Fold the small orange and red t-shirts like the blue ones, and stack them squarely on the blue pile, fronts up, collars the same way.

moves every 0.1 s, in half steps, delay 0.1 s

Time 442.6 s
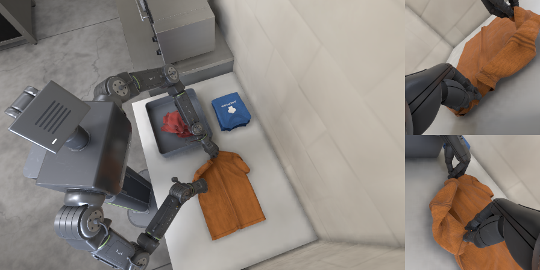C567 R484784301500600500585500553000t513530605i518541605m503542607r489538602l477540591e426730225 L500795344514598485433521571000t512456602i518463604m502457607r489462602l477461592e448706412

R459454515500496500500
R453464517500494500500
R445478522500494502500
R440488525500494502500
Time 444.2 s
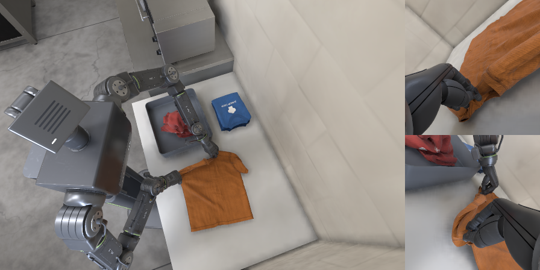C567 R451784310502600502578497562000t513530605i518542605m503542607r489538602l477540591e410731223 L499795344514598485433521572000t512454601i517465603m502456607r489462602l477461592e448706412

R474552473509498490500
R483550467509498490500
R492544467509500490500
R497534470
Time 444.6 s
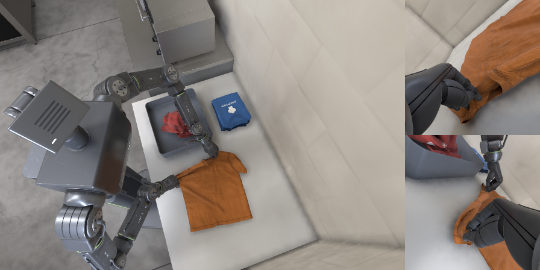C567 R448792307508599506577490563000t513531605i518542606m503542607r489538602l477540591e405730221 L499795344514598485433521572000t512454601i517465603m502456607r489462602l477461592e448706412

R499522479505500495500
hold
hold
hold
